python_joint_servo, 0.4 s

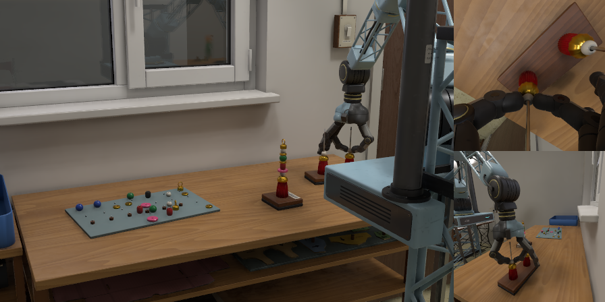R joints 29 46 12 92 -12 43 -47, 745 -254 97, 0 1 -100, 81 58 0, 10, tips 0 -19 158, 30 94 176, 0 14 160, -30 95 176. Torso joints 485. Base. Camera -875 940 629, 88 -39 -26, -41 -91 0
arm.servo_j([0.505, 0.806, 0.215, 1.602, -0.217, 0.758, -0.818])
arm.gripper.move(0.010)
arm.move_thumb(0.000, -0.019, 0.158)
arm.move_index(0.030, 0.094, 0.176)
arm.move_middle(0.000, 0.014, 0.160)
arm.move_ring(-0.030, 0.095, 0.176)
torso.move(0.485)
base.move(0.000, 0.000, 0.000)

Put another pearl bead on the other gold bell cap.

arm.servo_j([0.505, 0.809, 0.214, 1.603, -0.217, 0.751, -0.819])
arm.gripper.move(0.021)
arm.move_thumb(0.000, -0.025, 0.158)
arm.move_index(0.030, 0.096, 0.175)
arm.move_middle(0.000, 0.020, 0.160)
arm.move_ring(-0.030, 0.097, 0.175)
